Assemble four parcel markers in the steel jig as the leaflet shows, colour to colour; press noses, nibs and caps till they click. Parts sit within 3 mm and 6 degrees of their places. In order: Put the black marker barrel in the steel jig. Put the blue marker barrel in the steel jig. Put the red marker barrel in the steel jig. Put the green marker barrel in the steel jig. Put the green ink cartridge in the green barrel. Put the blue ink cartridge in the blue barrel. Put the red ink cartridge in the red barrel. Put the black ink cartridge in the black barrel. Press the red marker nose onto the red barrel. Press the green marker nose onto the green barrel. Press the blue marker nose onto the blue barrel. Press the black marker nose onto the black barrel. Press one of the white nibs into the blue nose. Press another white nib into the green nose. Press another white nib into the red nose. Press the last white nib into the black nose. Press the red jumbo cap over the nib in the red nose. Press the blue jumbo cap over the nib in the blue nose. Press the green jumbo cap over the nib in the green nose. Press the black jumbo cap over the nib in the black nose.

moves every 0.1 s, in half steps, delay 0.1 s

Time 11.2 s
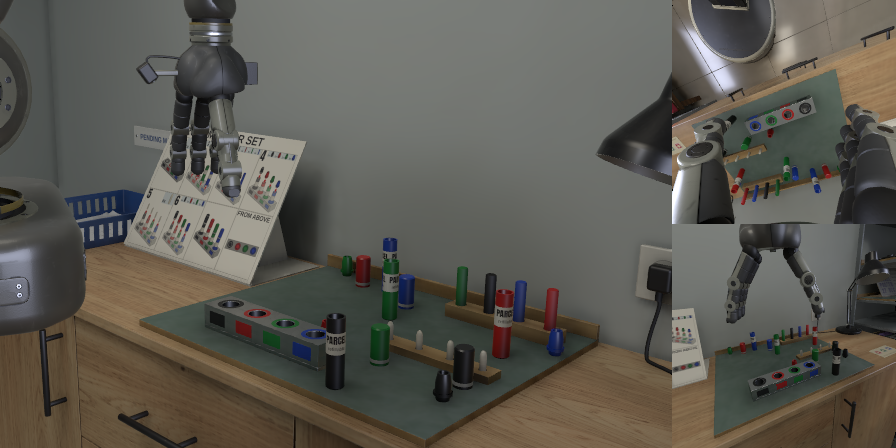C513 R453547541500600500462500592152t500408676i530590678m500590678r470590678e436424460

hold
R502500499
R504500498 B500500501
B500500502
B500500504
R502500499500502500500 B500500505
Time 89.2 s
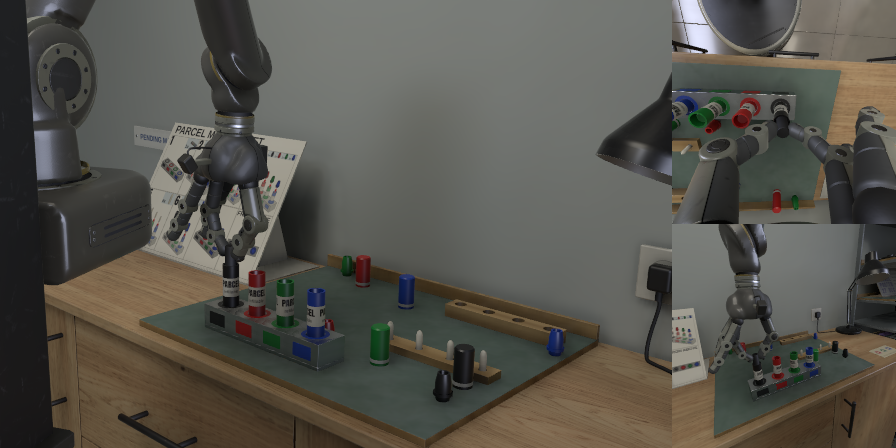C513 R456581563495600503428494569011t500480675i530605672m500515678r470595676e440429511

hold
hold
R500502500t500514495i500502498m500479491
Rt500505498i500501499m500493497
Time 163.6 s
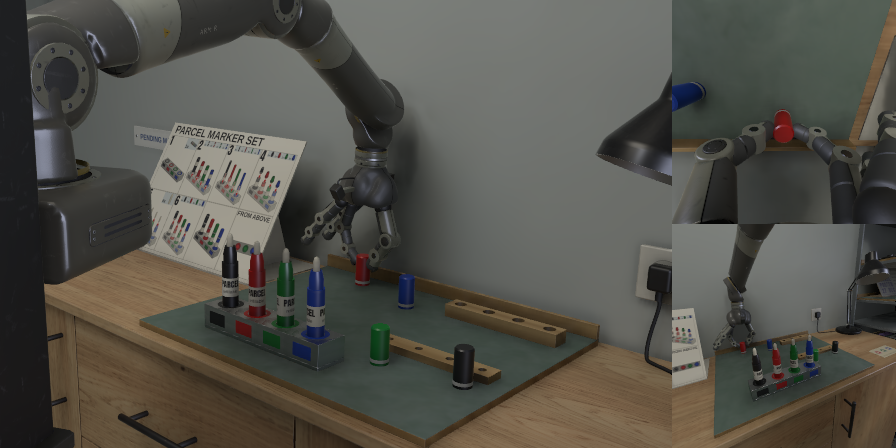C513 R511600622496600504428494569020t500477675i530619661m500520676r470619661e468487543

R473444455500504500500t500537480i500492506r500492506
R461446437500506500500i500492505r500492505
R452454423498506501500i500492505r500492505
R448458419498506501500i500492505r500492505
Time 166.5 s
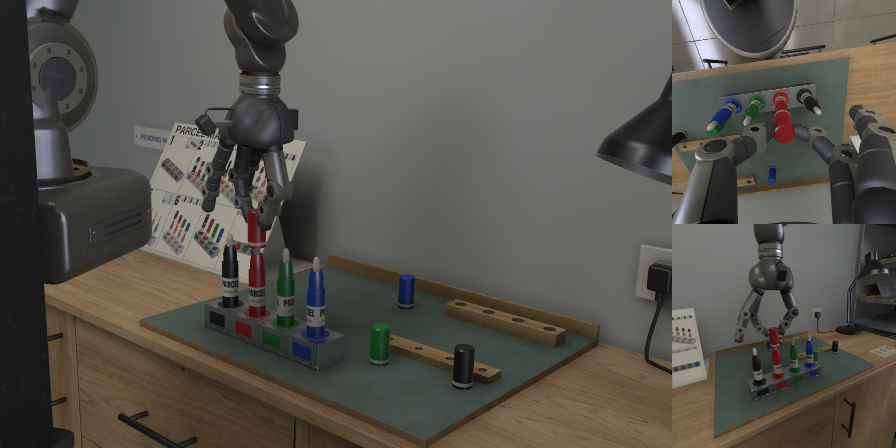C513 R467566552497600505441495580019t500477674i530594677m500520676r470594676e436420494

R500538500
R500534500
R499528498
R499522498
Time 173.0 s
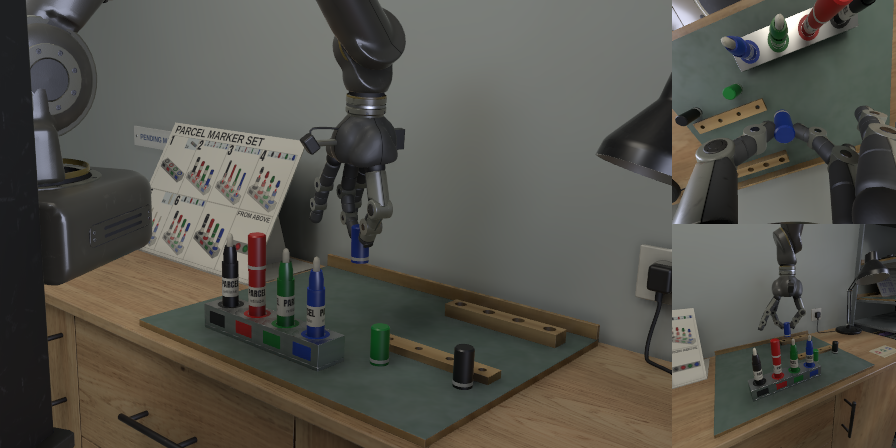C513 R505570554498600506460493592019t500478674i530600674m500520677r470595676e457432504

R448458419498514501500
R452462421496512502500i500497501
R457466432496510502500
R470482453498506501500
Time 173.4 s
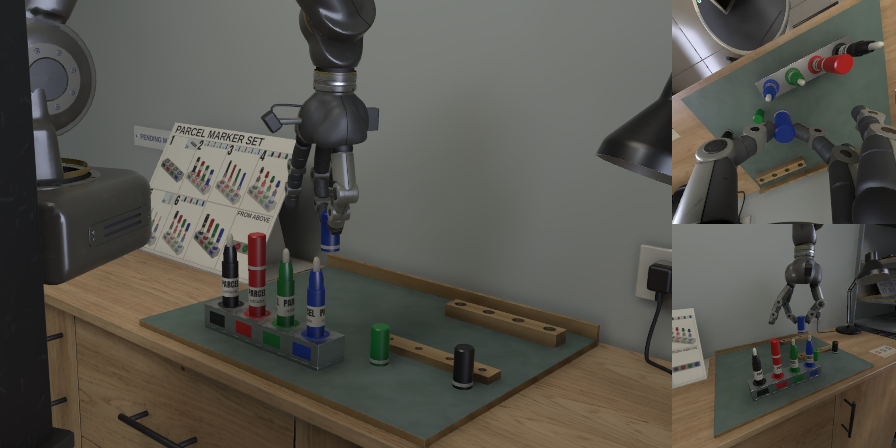C513 R493561537499600506470494595019t500478674i530596676m500520677r470595676e443421490

R484496472
R494502487
hold
R499500498
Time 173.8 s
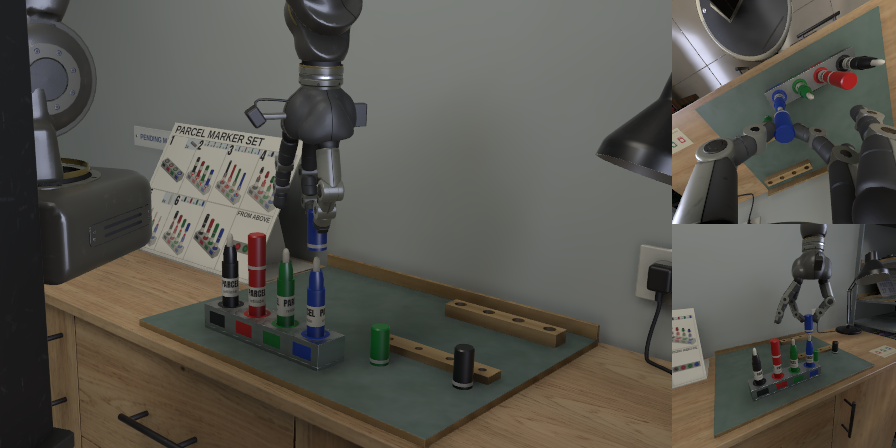C513 R490560531499600506471494596019t500478674i530595676m500520677r470595676e438418485

hold
hold
hold
hold
R501512497503500501500
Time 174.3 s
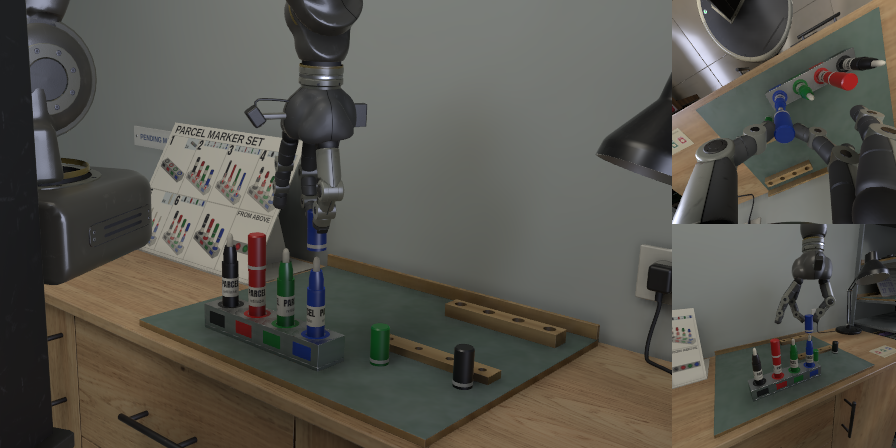C513 R490560531499600506471494596019t500478674i530595676m500520677r470595676e438419485

R502526495
R500536496503500501500
R500538500
R500538500
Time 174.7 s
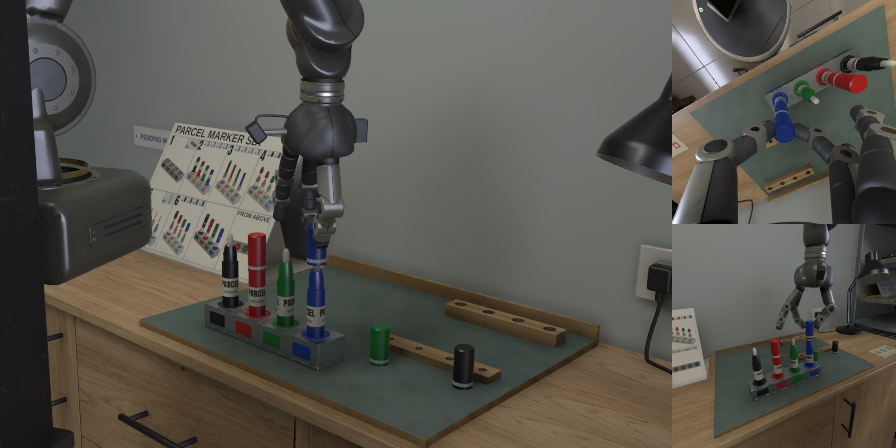C513 R490566530498600508471492595019t500478674i530595676m500520677r470595676e441420487

R500538500
R500534500
R500528500
R497522499
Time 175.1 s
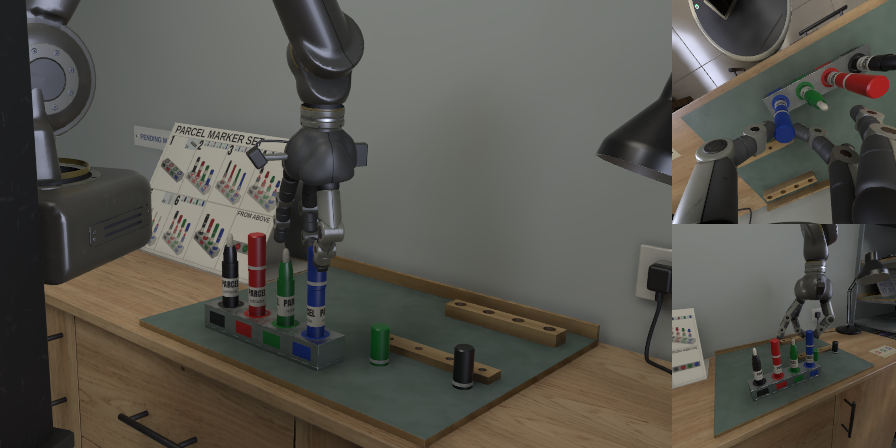C513 R490574530498600508471492595019t500478674i530595676m500520677r470595677e447423491

R497522499
hold
hold
R497512499t500528487m500455475
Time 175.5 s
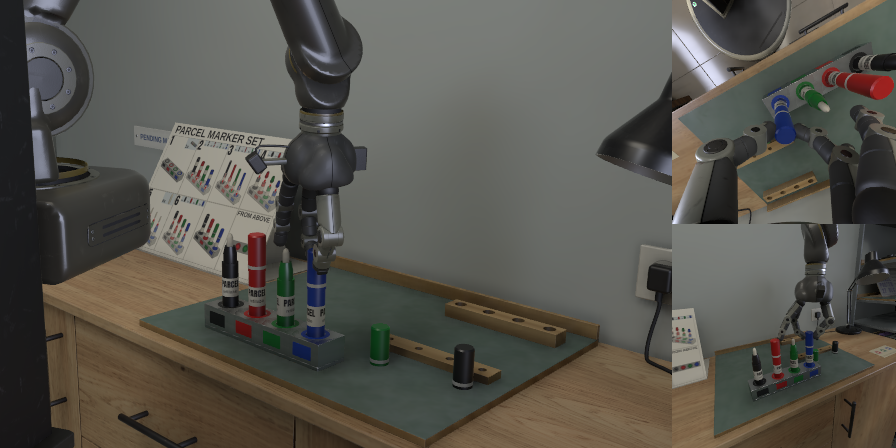C513 R490575531498600508471492595019t500479674i530595676m500521677r470595677e448423492

R497504499t500510496m500482494
R500500500t500499500m500500501
R500496500t500498500m500501500
R500484500t500497500m500502500
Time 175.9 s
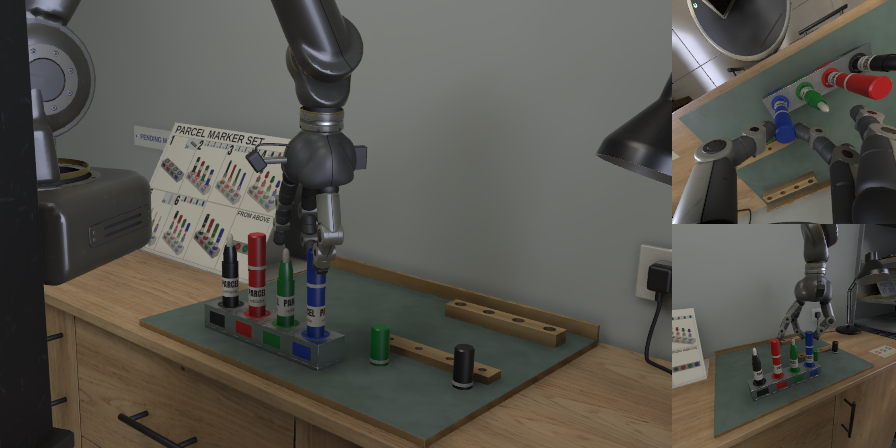C513 R490574531498600508471492595023t500477674i530595676m500523678r470595677e448423491

R502470499t500497500m500503500
R513464498t500489501i500514493m500510500r500515492
R529472499t500489501i500520489r500520488
R549506500t500492501i500522486m500507500r500521487
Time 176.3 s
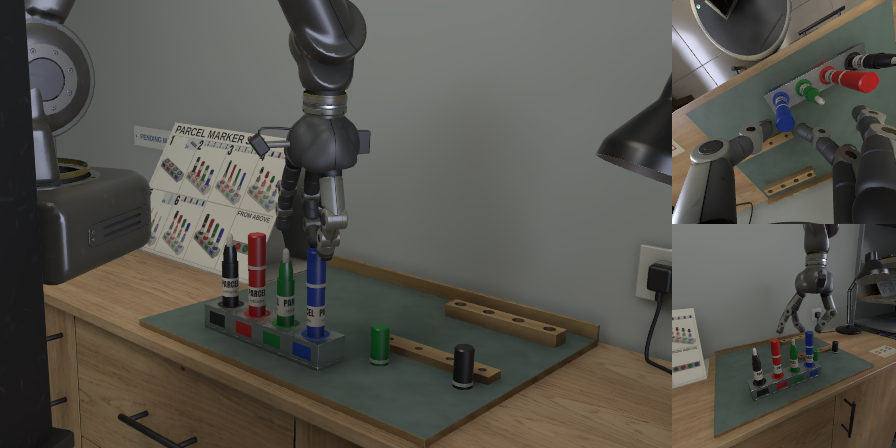C513 R493567530498600508471492595039t500469675i530606671m500531678r470606671e445421488

R566544498498500501500t500496501i500516489r500516489
R575564498i500511491r500511491
R572570497497502499500i500507494r500507494
R555576497r500503497
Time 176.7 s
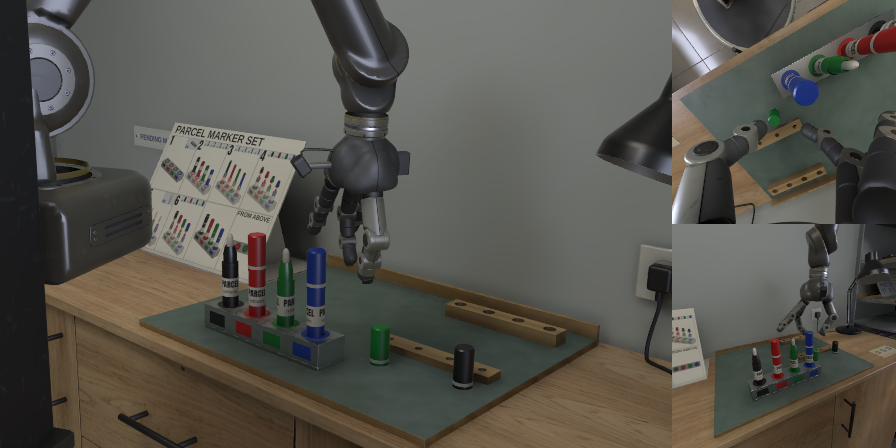C513 R507578530497600507471493596045t500465676i530622660m500533678r470621660e456428493

R535576498i500503497r500505496
R515558499i500503497
R504534498
R498516501i500503497
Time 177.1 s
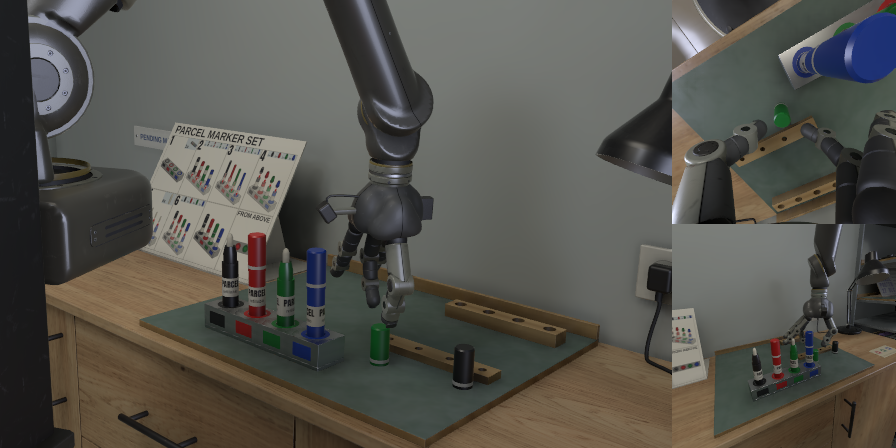C513 R513592529497600506472494596045t500465676i530619662m500533678r470624658e470438499

R498506501i500503497
Ri500503497
Ri500503497
R500500500
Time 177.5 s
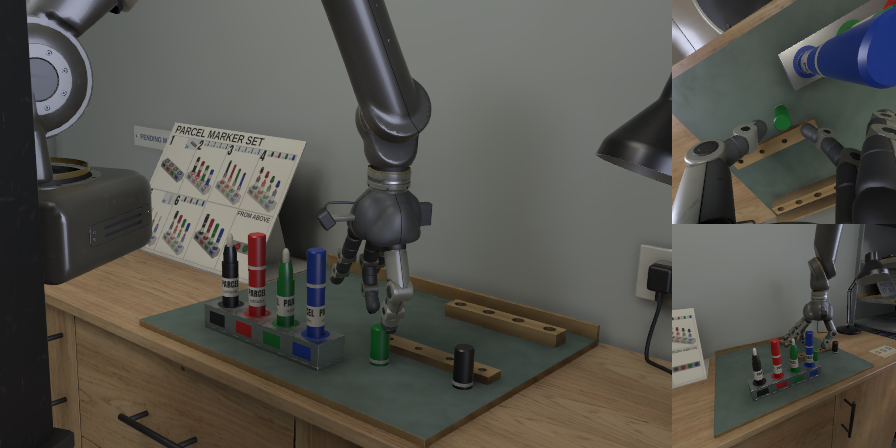C513 R513593529498600506472494596045t500465676i530616664m500533678r470625657e471439500

Ri500505496
Ri500506495
hold
Ri500505496
Ri500505496
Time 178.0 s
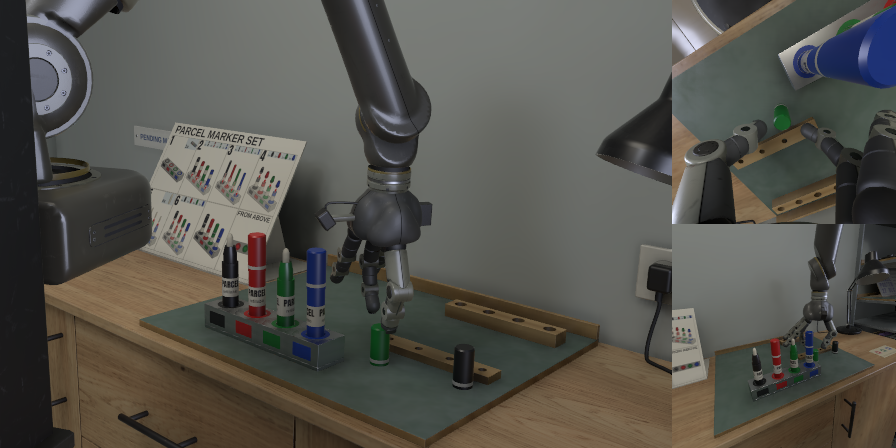C513 R513593530498600506472494596045t500465676i530619662m500533678r470625657e471439500

R500504500t500504500i500506495m500496500
R500518500t500505500m500495500
R500532500m500495500
R500534500t500505500m500495500
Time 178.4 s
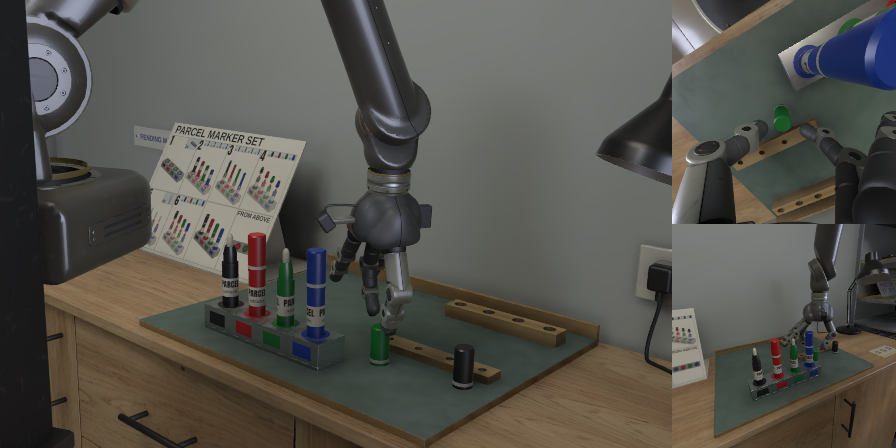C513 R513595530498600506472494596040t500467676i530624658m500531678r470625657e472441500

R497528499t500504500m500495500
R500514500t500504500m500495500
Rt500504500m500495500
Rt500504500m500495500
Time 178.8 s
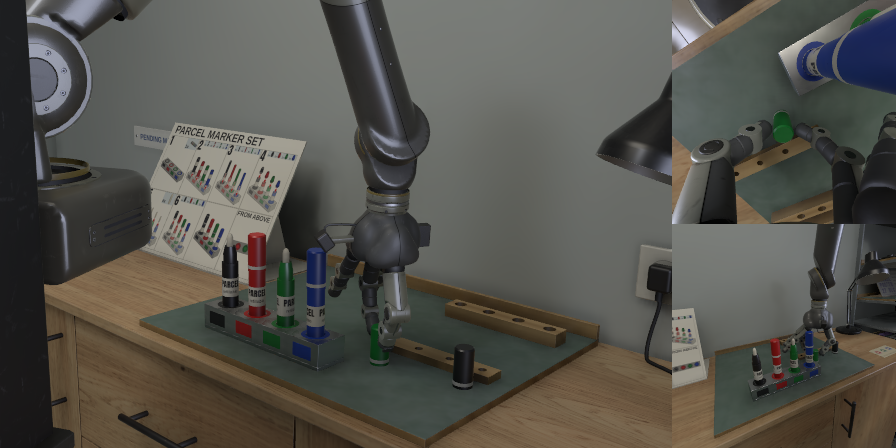C513 R513601530498600506472494596030t500472676i530625657m500525678r470625657e475444502

Rt500504500m500495500
Rt500499500m500499500
Rt500514495i500498502m500477491r500497502
Rt500529487i500494505m500457476r500494505
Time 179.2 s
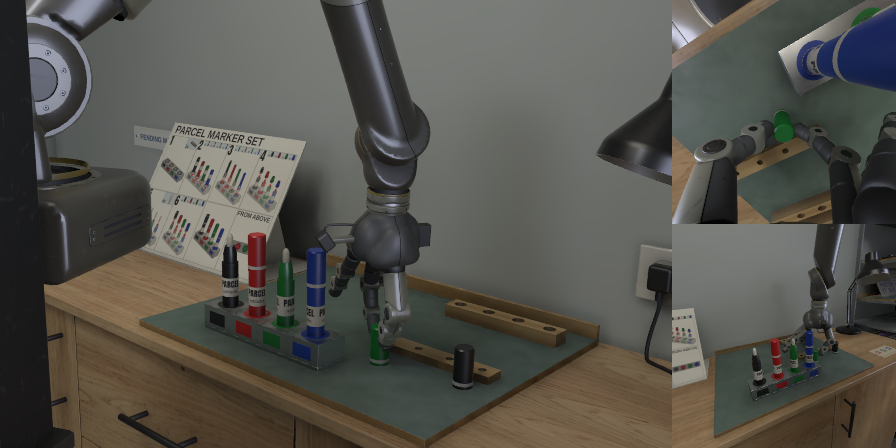C513 R513601530498600506472494596024t500474676i530625657m500522679r470625657e475444502

Rt500540478i500492506m500445461r500493506
R500498500i500492506m500447463r500492506
R500486500t500539479i500492506m500446462r500492506
R500468500t500538480i500492505m500445462r500492506
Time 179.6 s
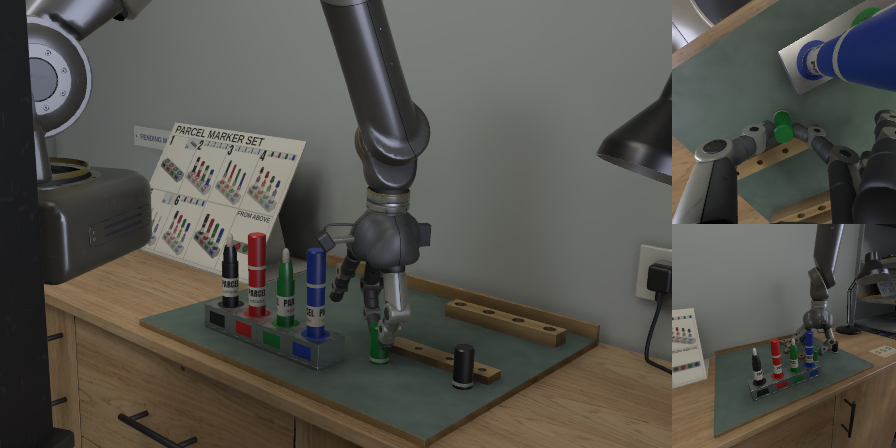C513 R513601530498600506472494596019t500477674i530617663m500519677r470618663e475444502

R497446499i500492505r500492505
R498426501500502500500i500492505r500492505
R495412507498504501500i500492505r500492505
R488408515498504501500i500492505r500492505
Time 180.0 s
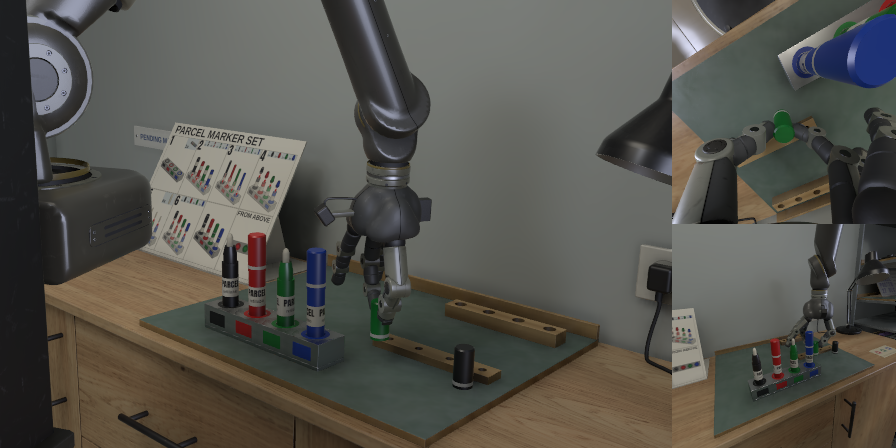C513 R513587530499600506473494596019t500477674i530607670m500520677r470607670e465434497

R476416528500504500500i500492504r500492505
R462426539500504500500i500492504r500493503
R446444547498504501500
R432460552498504501500
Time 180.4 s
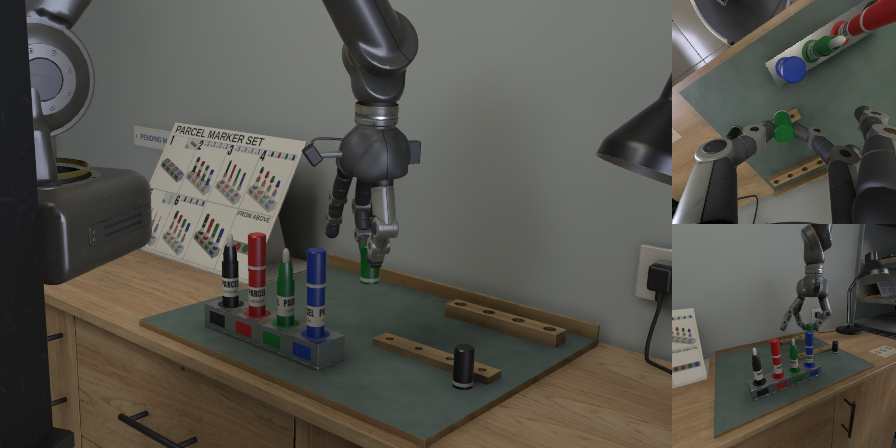C513 R508571535499600506476494597019t500477674i530599674m500520677r470599675e454427495

R422466537499504503500i500498501r500498501
R414466516501504502500
R420470500
R428478491500502500500
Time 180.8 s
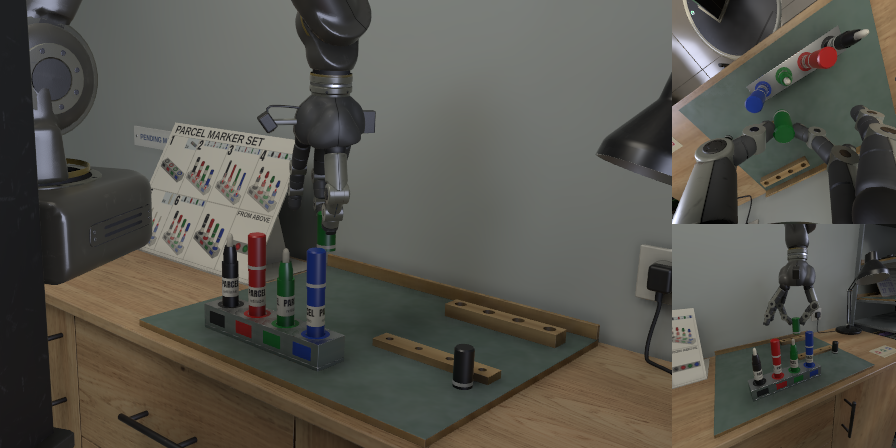C513 R488561543499600506479494598019t500477674i530595676m500520677r470596676e438420491

R452492493
R473502496
R487502497499500503500
R496500500
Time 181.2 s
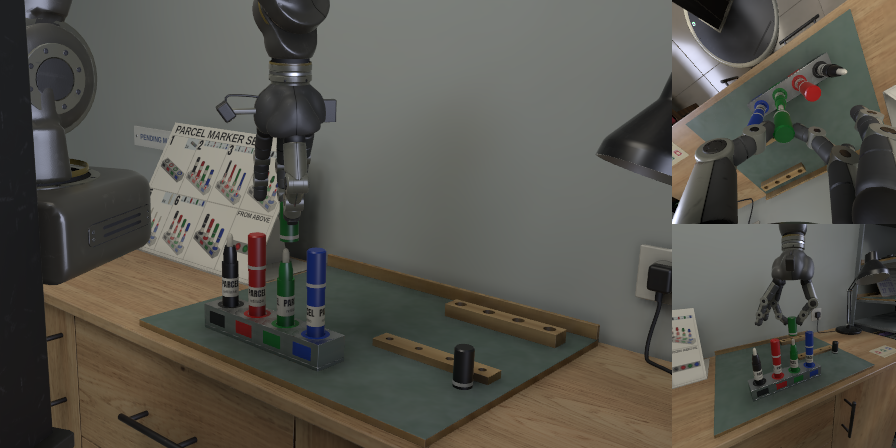C513 R479560542499600506480494598019t500477674i530595676m500520677r470595676e434418488

R498500501
hold
hold
hold
hold
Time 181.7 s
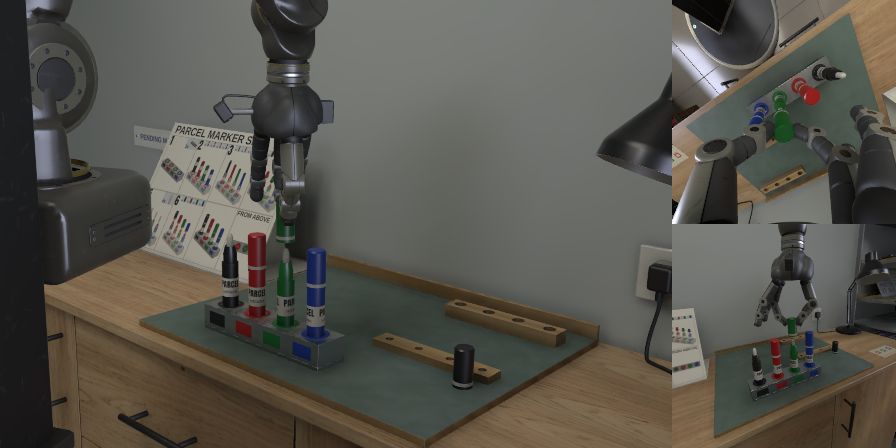C513 R479560542499600506480494598019t500477674i530595676m500520677r470595676e434418488

R501512497
R501526497503500501500
R502536499
R500538500
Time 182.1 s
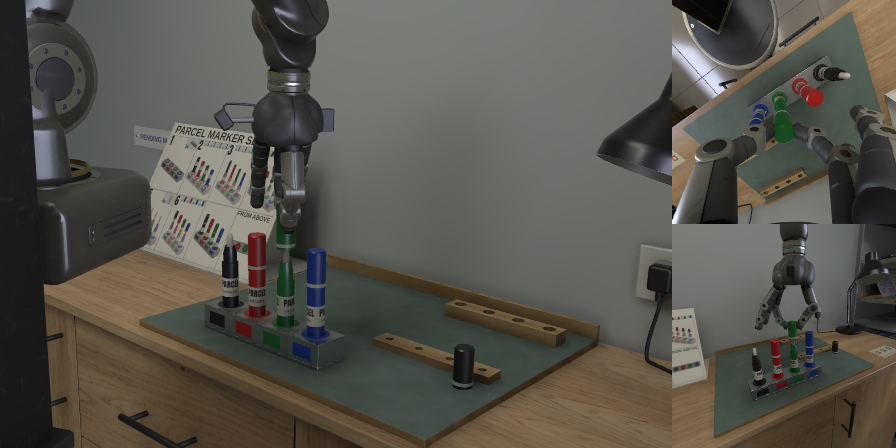C513 R479564542498600507480493598019t500477674i530595676m500520677r470595676e436419489

R499540498
R499540498
R500534500
R500528500
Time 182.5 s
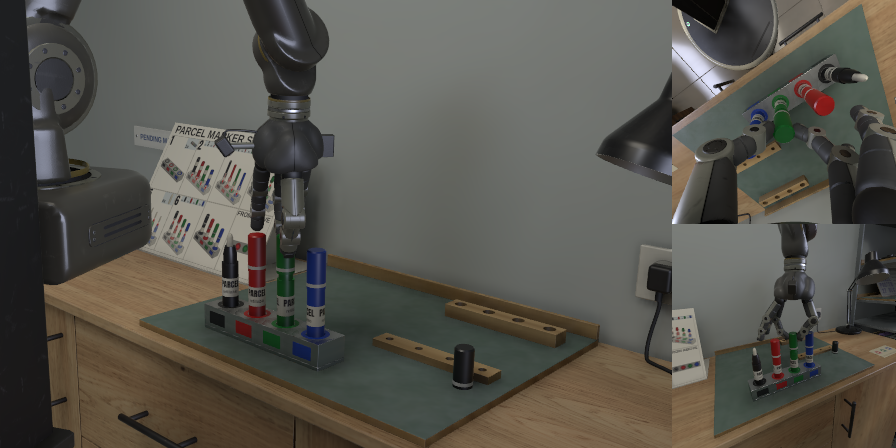C513 R479572541498600507480493598019t500477674i530595676m500520677r470595676e441422495

R500522500
R497522499
R497522499
hold
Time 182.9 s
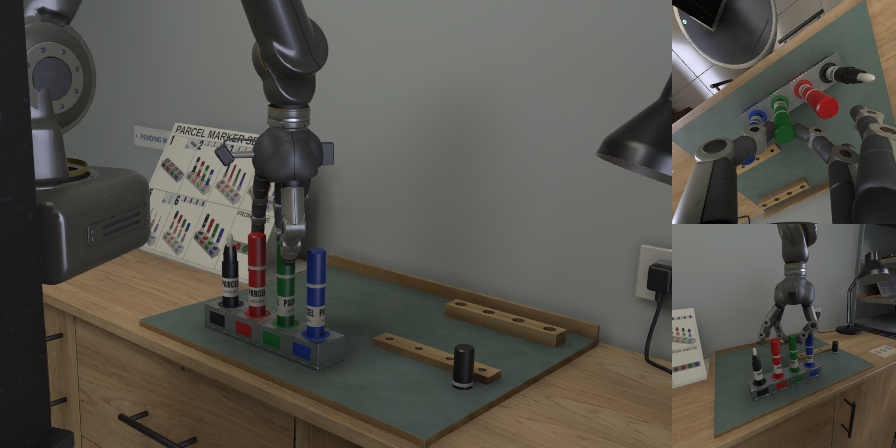C513 R479575542499600507480492598019t500478674i530595676m500520677r470595676e443423497

hold
R499512498t500528487m500455475
R499504498t500510496m500483494
R498502501t500499500m500500501
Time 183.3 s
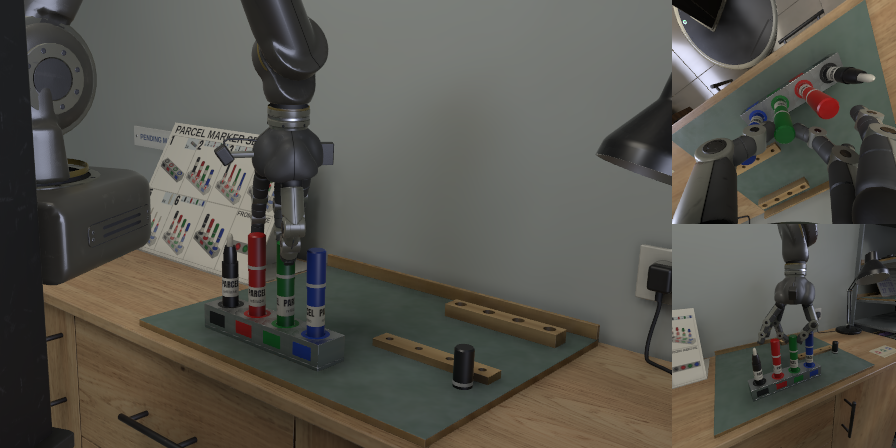C513 R479574541498600507480492598019t500478674i530595676m500520677r470595676e443423496

R498496501t500498500m500501500
R500482500t500497500m500502500
R504466498t500497500m500503500
R514448493t500489501i500514492m500511500r500514492
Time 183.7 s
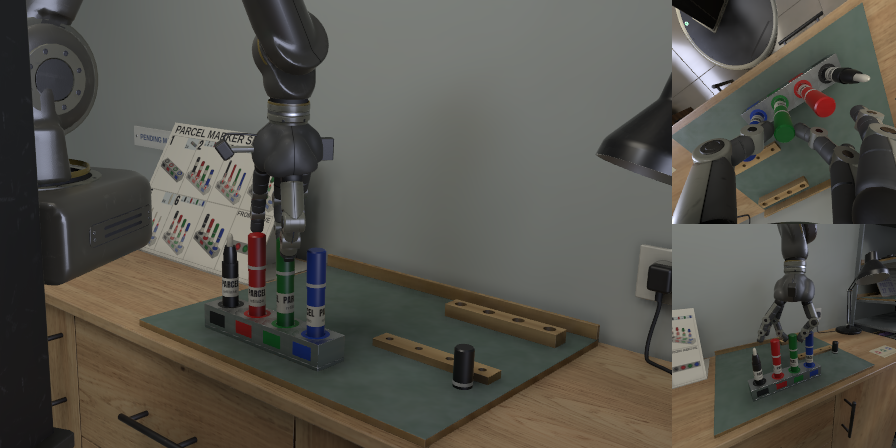C513 R479570541498600507480493598026t500474674i530595676m500524678r470595676e440422494

R529444486t500489501i500520489r500517491
R555470472t500493501i500522486m500508500r500517490
R579502461t500497501i500517488m500503500r500516489
R588528458i500511491r500513490
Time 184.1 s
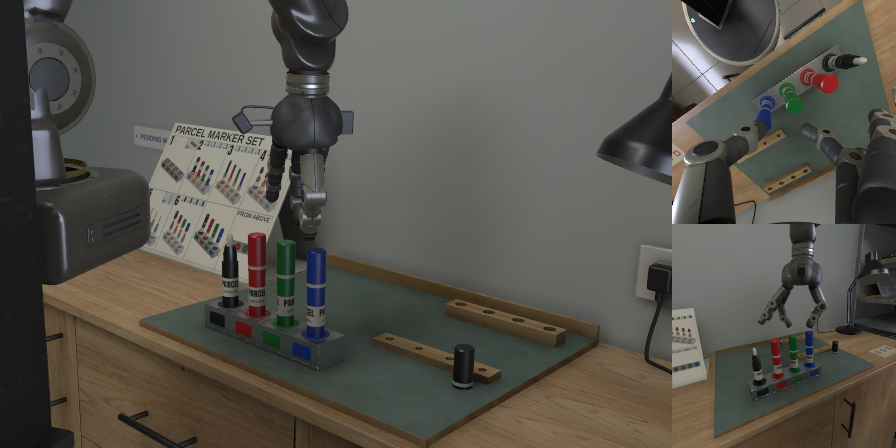C513 R488563537498600507480492598045t500465675i530615665m500533678r470612667e439420489

R589540455r500510492
R588544456499500498500r500506495
R588546456i500502498e564534517
R589546455
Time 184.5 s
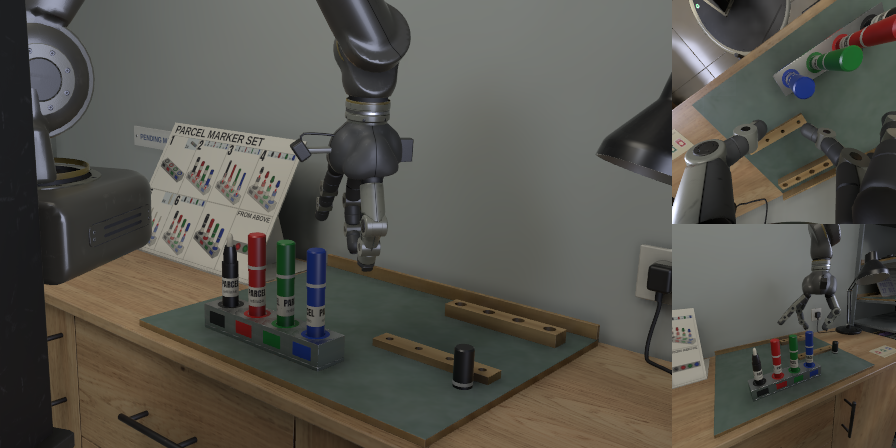C513 R510573526498600507480493598045t500465676i530624658m500533678r470624657e456427492

R588544456
R588544456499502498500
R586548457
R577550461499500498500
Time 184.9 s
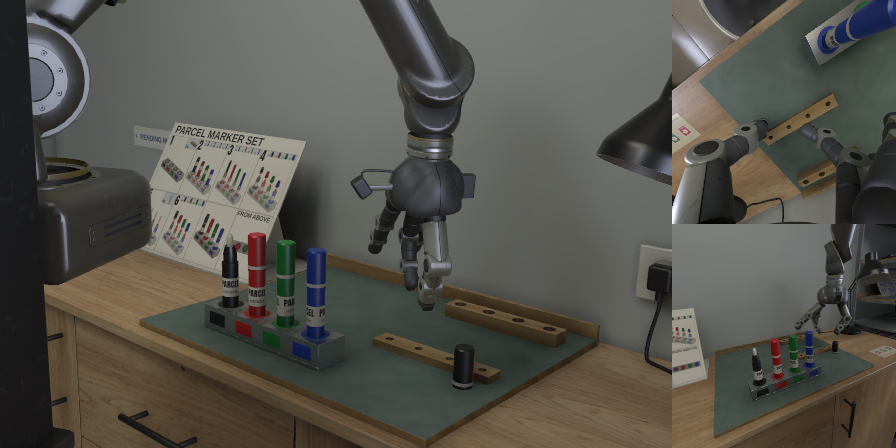C513 R527582517498600506480493598045t500465676i530624657m500533678r470625657e468435493

R566550467
R541540479
R518528491
R505514497
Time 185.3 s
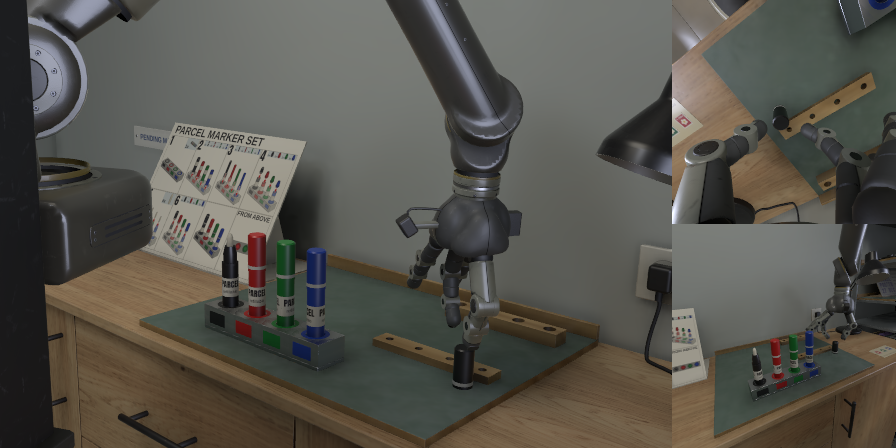C513 R539592511498600506480494598045t500465676i530625657m500533678r470625657e481445491

R502506499
hold
hold
hold
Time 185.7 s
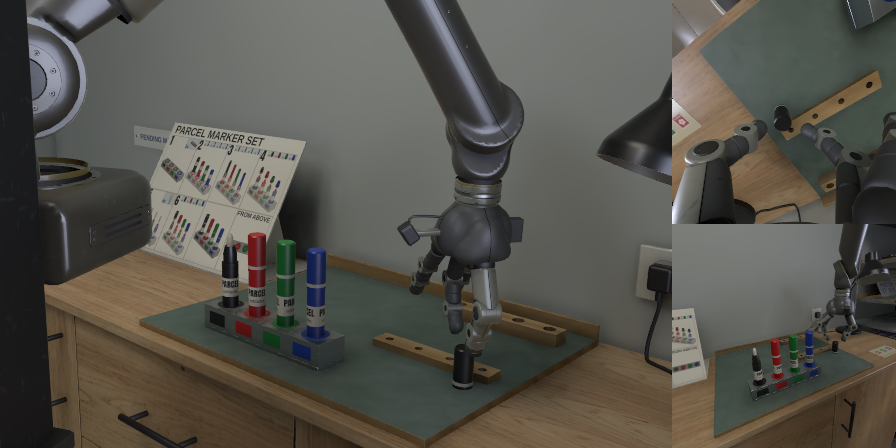C513 R540594510498600506480494598045t500465676i530625657m500533678r470625657e483446491

hold
hold
R501516502t500505500m500495500
R501532502
R501536502m500495500
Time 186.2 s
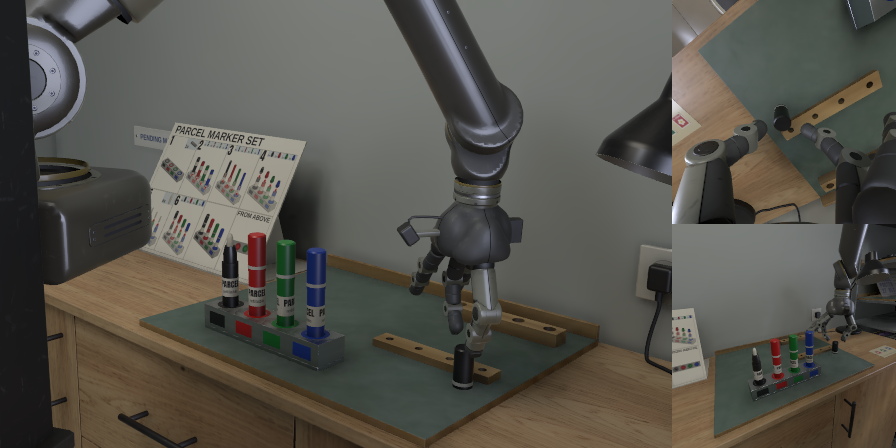C513 R540595511499600506480494598044t500465676i530625657m500533678r470625657e483447491

R500528500t500505500m500495500
R500514500t500505500m500495500
Rm500495500
Rt500505500m500495500
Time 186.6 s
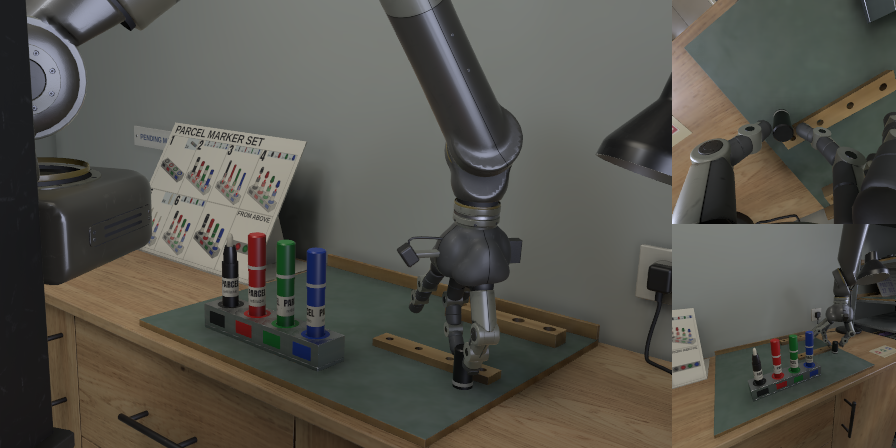C513 R540601511498600506480494598030t500472676i530625657m500526678r470625657e486451492

Rt500504500m500495500
Rt500504500m500495500
Rt500506498i500499501m500488496r500499501
Rt500522491i500495504m500466483r500495504
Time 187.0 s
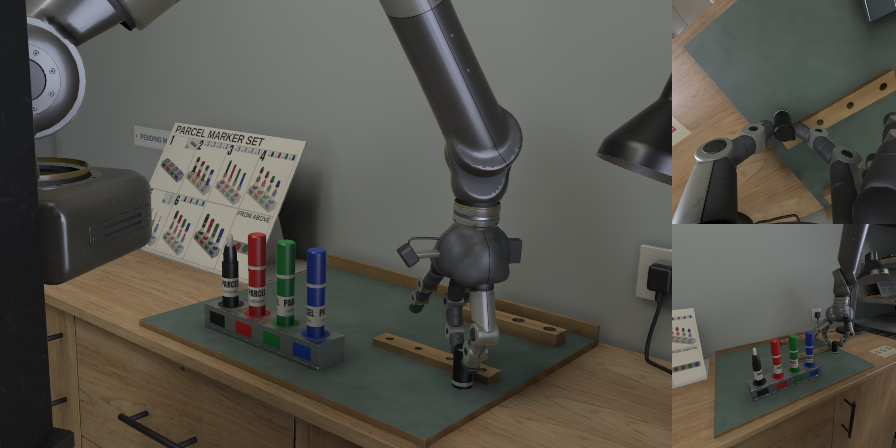C513 R540601511499600506480494598024t500475676i530625657m500523679r470625657e486451492

Rt500535482i500493506m500449467r500493506
R498498501t500539478i500492506m500446462r500493506
R495486503t500539478i500492506m500445462r500492506
R487470511t500538479i500492506r500492506
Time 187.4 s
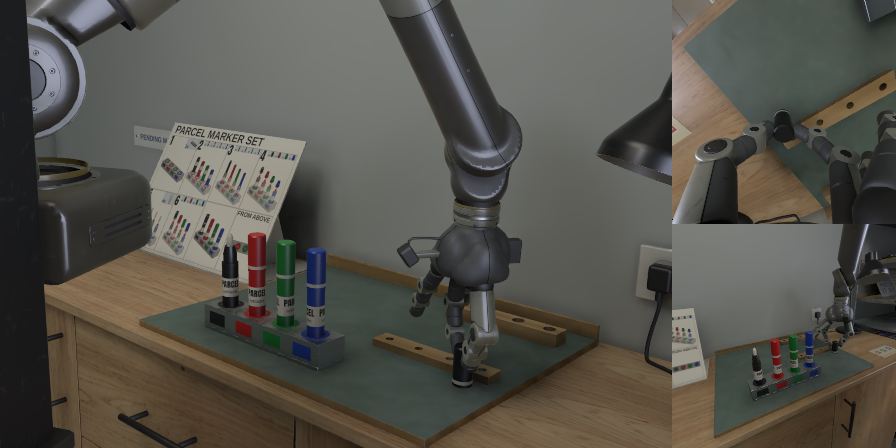C513 R540601511499600506480494598020t500477675i530619662m500520677r470619662e486451492

R470458529i500492505r500492506
R452450547t500537480i500492505r500492505
R437448558i500492505r500492505
R432448561i500492504r500494504
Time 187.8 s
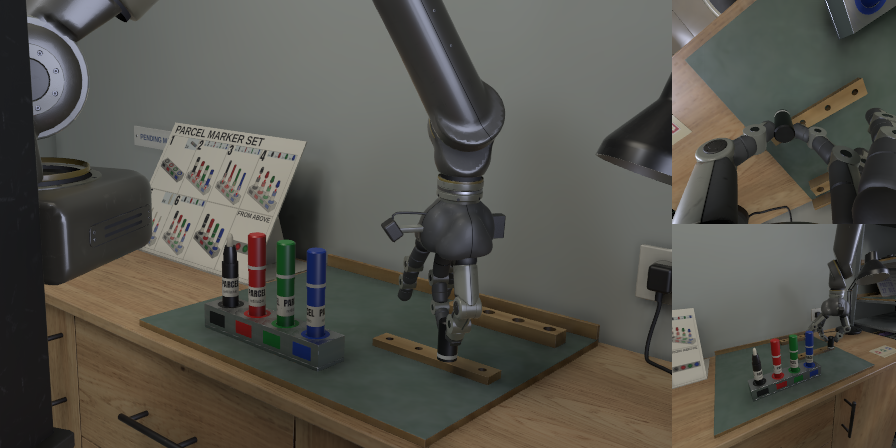C513 R534592517499600506480494598019t500478674i530609668m500520677r470610669e479444494

R430450562i500492504r500493504
R430452562i500493504r500495503
R429452563r500498501
R425452560i500496503r500498501
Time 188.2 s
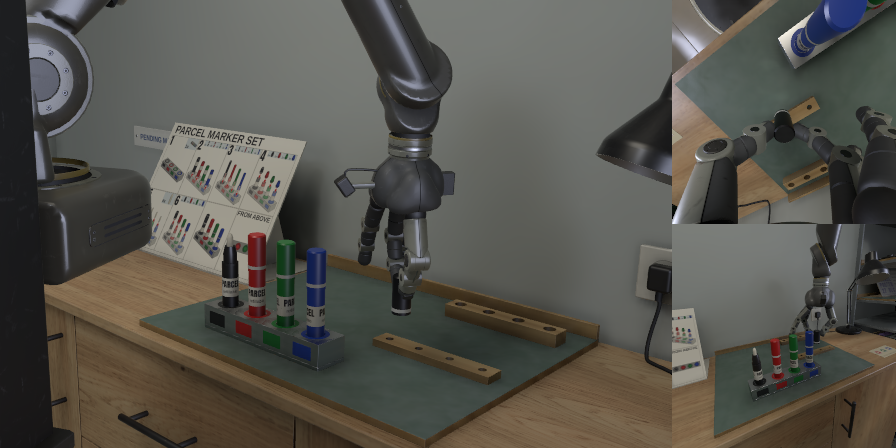C513 R516580533499600506480494598019t500478674i530599674m500520677r470601674e461432499

R422452555i500496502
R423450552
R421450548
R417452544
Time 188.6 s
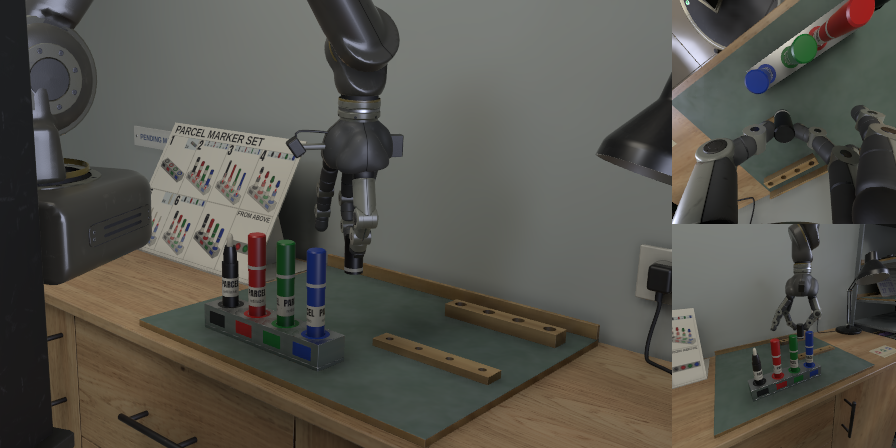C513 R501570544499600506480494598019t500478674i530595676m500520677r470600675e450427499

R416452542
R414452539
R412452535
R412454533
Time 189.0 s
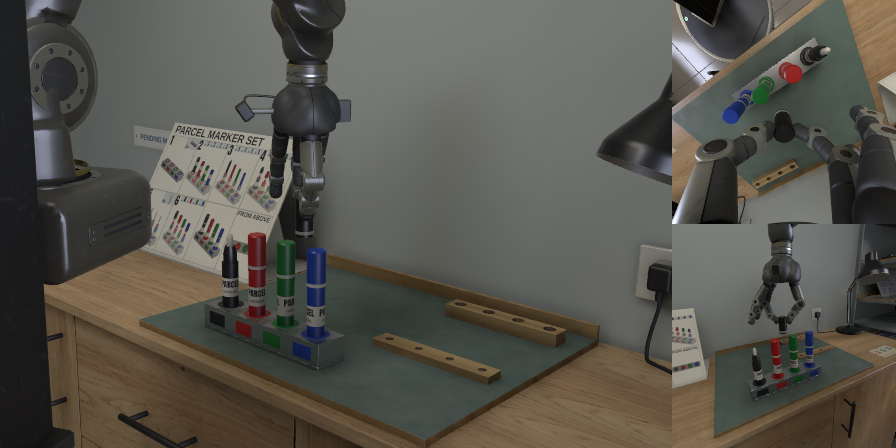C513 R483559553499600506480494598019t500478674i530595676m500520677r470600675e437421495

R410462534
R413480532
R430512526
R454538519
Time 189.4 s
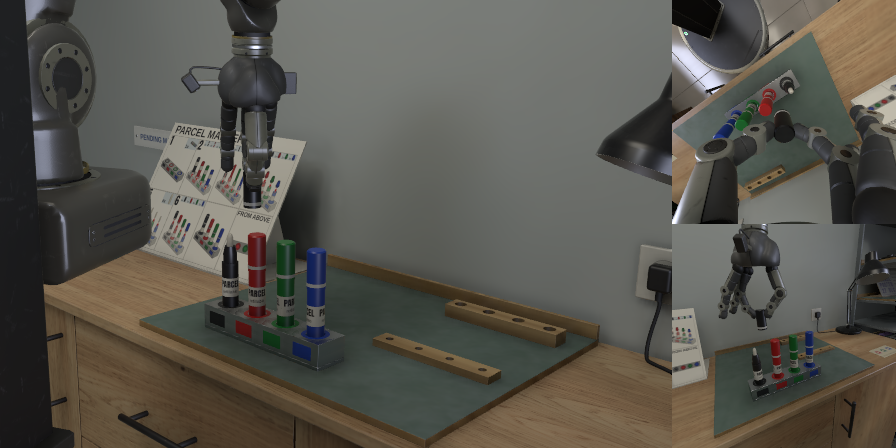C513 R461551561499600506480494598019t500478674i530595676m500520677r470600675e427418491

R476542510
R492532502
R499518498500500500500
R500506500
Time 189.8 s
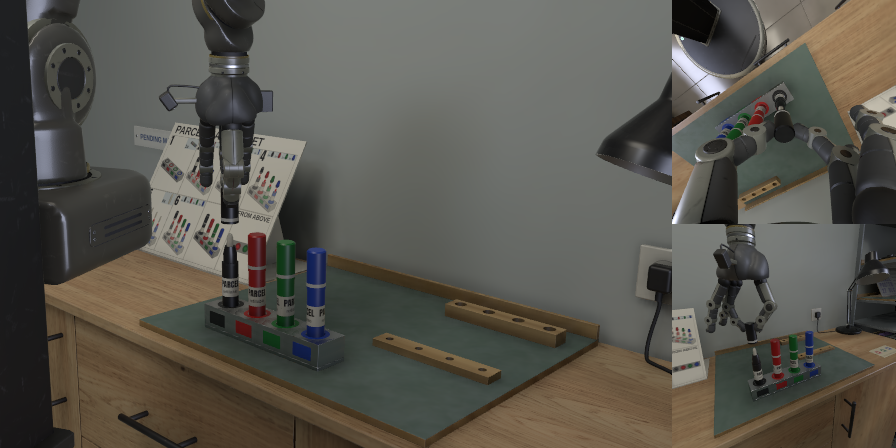C513 R456559563499600506480494598019t500478674i530595676m500520677r470600675e428420496

hold
R500500500
hold
hold
hold
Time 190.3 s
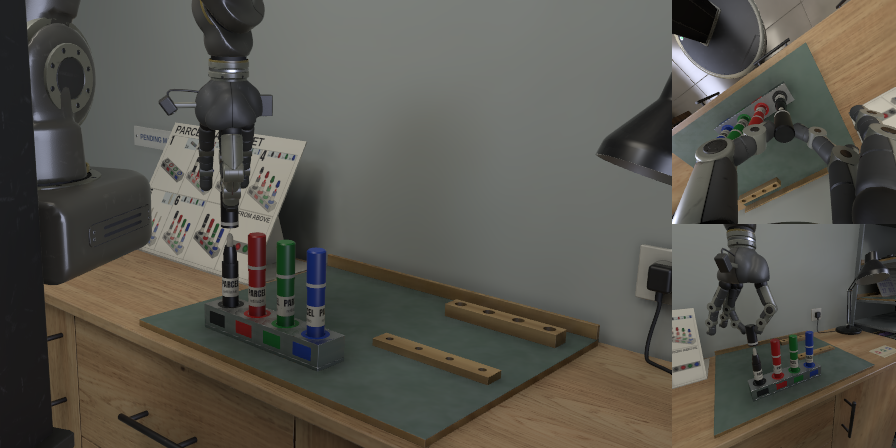C513 R456560563499600506480494598019t500478674i530595676m500520677r470600675e428420497

R499512498
R501526497502500499500
R502534499
R500538500
